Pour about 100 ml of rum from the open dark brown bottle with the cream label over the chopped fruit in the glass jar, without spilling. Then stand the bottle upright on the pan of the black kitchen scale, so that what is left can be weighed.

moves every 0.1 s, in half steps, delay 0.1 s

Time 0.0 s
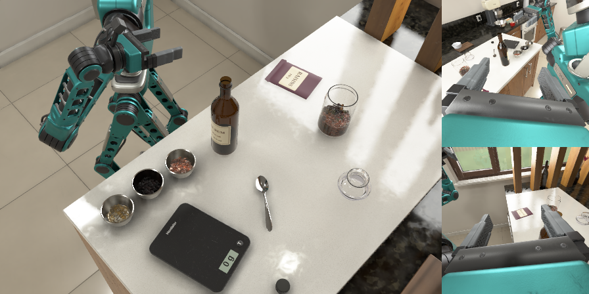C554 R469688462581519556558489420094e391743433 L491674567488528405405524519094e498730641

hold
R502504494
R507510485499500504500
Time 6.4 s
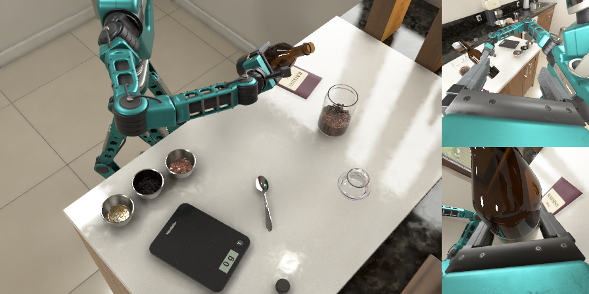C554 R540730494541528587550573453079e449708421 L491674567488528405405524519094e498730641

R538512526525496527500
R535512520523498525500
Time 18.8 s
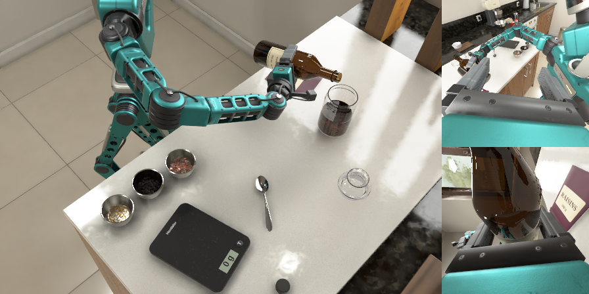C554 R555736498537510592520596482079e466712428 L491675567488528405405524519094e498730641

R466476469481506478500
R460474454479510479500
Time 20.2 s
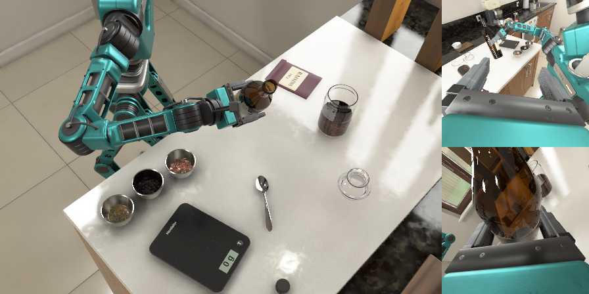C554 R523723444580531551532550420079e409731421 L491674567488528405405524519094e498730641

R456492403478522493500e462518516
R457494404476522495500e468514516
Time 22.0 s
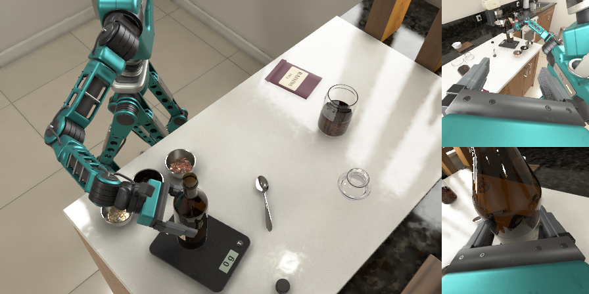C554 R487737367593536489488501401079e396742429 L491675567488528405405524519094e498730641

Re498502503
hold
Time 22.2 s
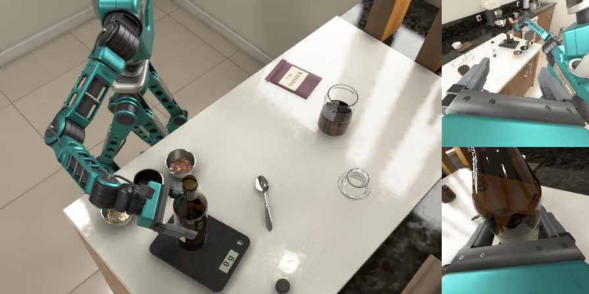C554 R487738367593536489488501401079e396742430 L491674567488528405405524519094e498730641

R502496501498500499500
hold
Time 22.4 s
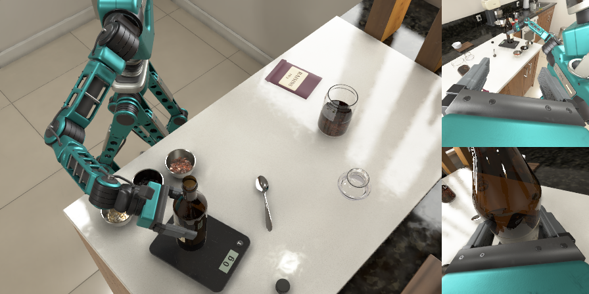C554 R487738367593536489488501401079e396742430 L491674567488528405405524519094e498730641

R499496502
hold
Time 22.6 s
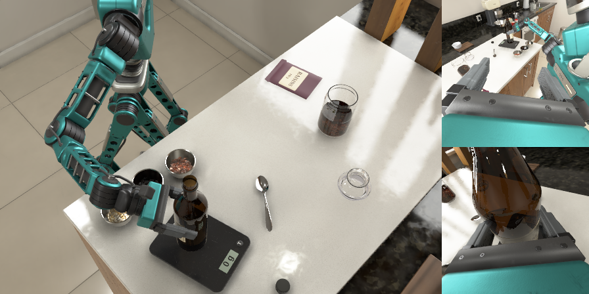C554 R487738367593535489488500401079e396742430 L491674567488528405405524519094e498730641

R499504502500500497500
R502514501498500496500
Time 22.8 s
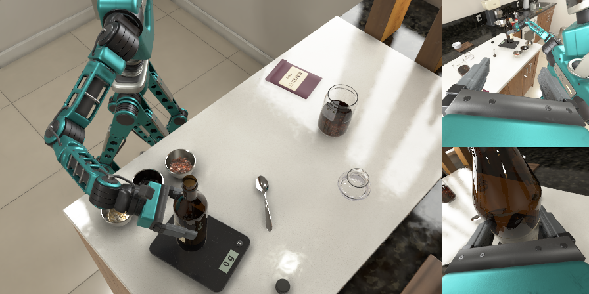C554 R487738367593535489488500401079e396742430 L491674567488528405405524519094e498730641

R503518500498500496500
R502516501500500497500
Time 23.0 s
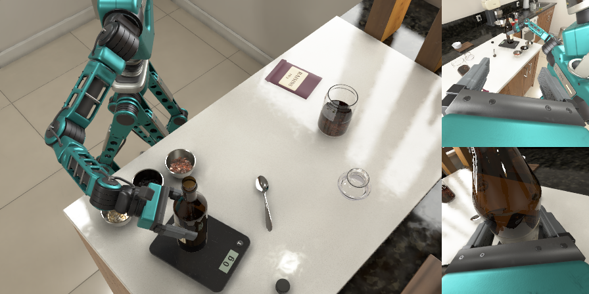C554 R487740367593534489488500401079e396744430 L491674567488528405405524519094e498730641

R500512500
R499508502
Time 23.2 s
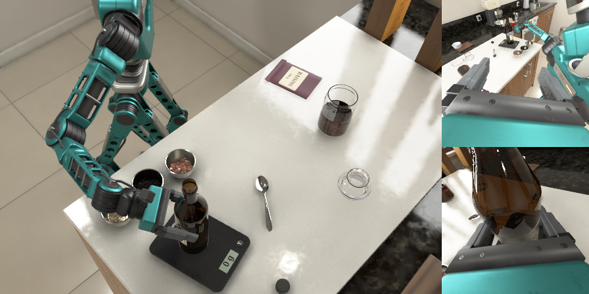C554 R488743367594533489488500401079e396745431 L491674567488528405405524519094e498730641

R499502502
hold
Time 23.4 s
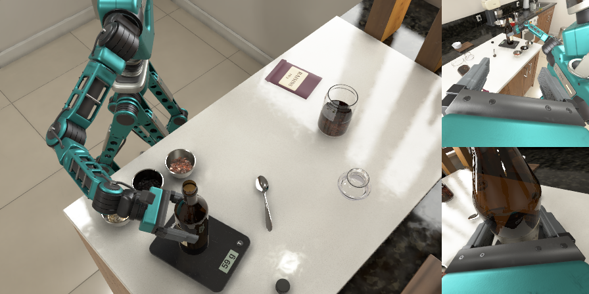C554 R488743367594532489488500401079e396745431 L491674567488528405405524519094e498730641

hold
R500498500500500500500
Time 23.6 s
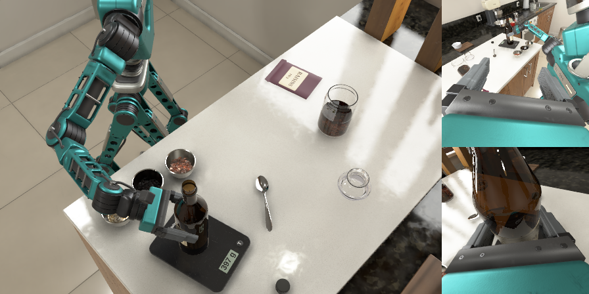C554 R488743367594532489488500401079e396745431 L491674567488528405405524519094e498730641

hold
hold
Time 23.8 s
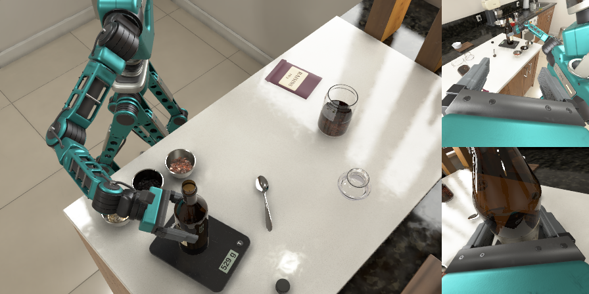C554 R488743367594532489488500401079e396745431 L491674567488528405405524519094e498730641

hold
hold
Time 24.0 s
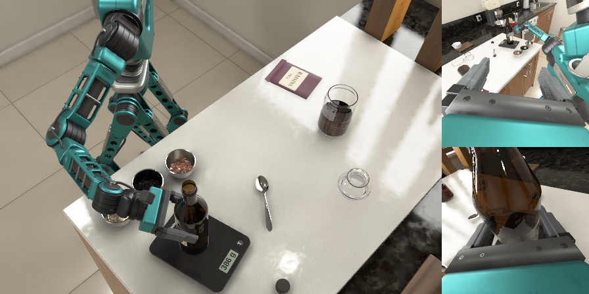C554 R488743367594532489488500401079e396745431 L491675567488528405405524519094e498730641

hold
hold
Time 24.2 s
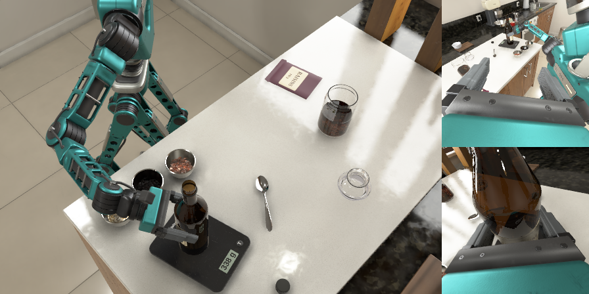C554 R488743367594532489488500401079e396745431 L491674567488528405405524519094e498730641

hold
R499498502500500500515
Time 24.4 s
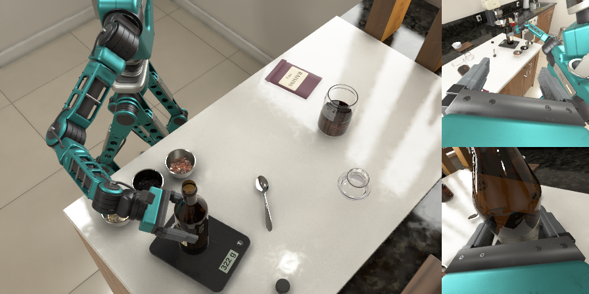C554 R488743367594532489488500401079e396745431 L491674567488528405405524519094e498730641

R500500500
hold
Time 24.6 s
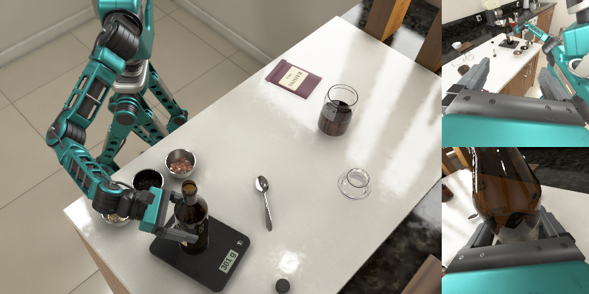C554 R488743367594533489488500401079e396745431 L491674567488528405405524519094e498730641

hold
hold
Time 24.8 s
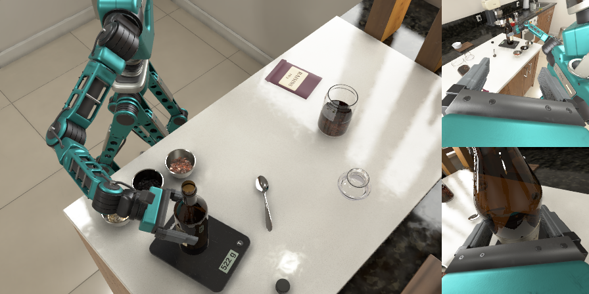C554 R488743367594532489488500401092e396745431 L491674567488528405405524519094e498730641

R490500503
R476500505
